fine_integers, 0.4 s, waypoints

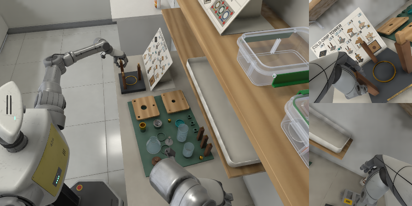R 657 -170 529, 0 0 -100, 100 0 0, 104, tips 9 -10 133, 25 112 135, 7 113 135, -11 113 131. L 282 868 133, 5 1 -100, -98 -18 -5, 20, tips 15 -31 135, 25 -68 136, 7 -68 136, -11 -47 60. Base. Camera 510 -342 1200, 1 62 -78, 100 -1 0
65741,-16971,52892,-22206,-22211,43,10370,876,-995,13308,2490,11224,13492,653,11268,13535,-1138,11307,13135,28162,86815,13257,-23822,19817,-528,2030,1533,-3128,13471,2545,-6771,13553,690,-6785,13564,-1081,-4673,6046,0,0,0

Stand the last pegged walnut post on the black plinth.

65747,-16968,52891,-22199,-22207,41,10370,877,-993,13308,2491,11222,13493,655,11266,13535,-1140,11305,13136,28182,86812,14581,-23817,19813,-536,3118,1435,-2510,13421,2546,-7486,13552,692,-7501,13566,-1080,-4577,6297,-9,20,0
